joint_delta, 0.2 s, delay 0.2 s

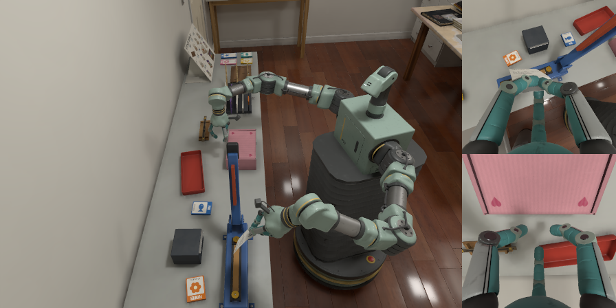R joints 101 37 -95 60 -122 117 121, 615 -330 131, 0 0 -100, 73 68 0, 43, tips 0 -30 147, 25 15 147, -26 15 146. L joints 104 56 -75 76 -104 90 -97, 635 343 301, 54 -41 -73, -19 -91 37, 0, tips 0 5 146, 8 -3 146, -7 -5 145. Torso joints 263. Base. Camera 780 880 1175, -12 -71 -69, -97 23 -7

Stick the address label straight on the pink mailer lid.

R500500500499500500500501t500500500i500500500m500500501 L524484526629525545647500t500495497i491504495m506505496 B500500500
